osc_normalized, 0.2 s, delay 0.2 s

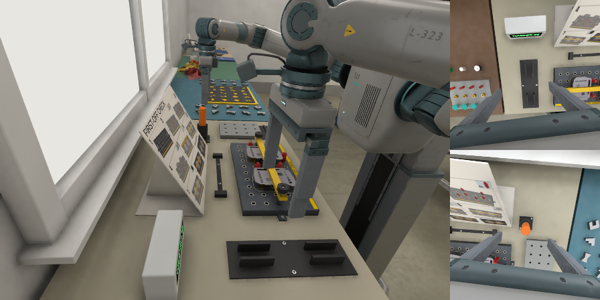R 635 -267 186, 0 0 -100, -7 -100 0, 124. L 499 385 227, 0 0 -100, 9 -100 0, 128. Base. Camera 641 722 485, -9 -87 -49, -100 7 6

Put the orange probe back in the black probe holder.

[-0.062, -0.003, 0.013, 0.000, 0.000, 0.000, -1.00, -0.002, -0.002, 0.002, 0.000, 0.000, 0.000, -1.00, 0.000, 0.000, 0.000]
